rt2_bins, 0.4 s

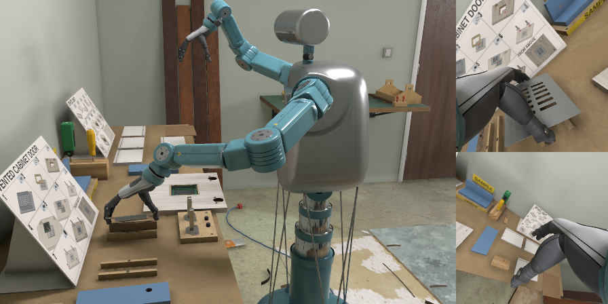R 502 -242 448, 0 0 -100, 100 0 0, 96, tips 15 -12 123, 21 106 124, 4 106 125. L 574 439 48, 4 1 -100, -97 -25 -4, 96, tips 15 21 118, 22 -114 119, 4 -111 121. Base. Camera 189 1550 602, 9 -95 -29, -100 -10 1

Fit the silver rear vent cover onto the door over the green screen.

0 128 128 128 128 128 128 0 128 128 128 128 128 128 128 128 128 139 82 144 128 128 128 0 128 128 128 128 128 128 129 129 128 128 128 128
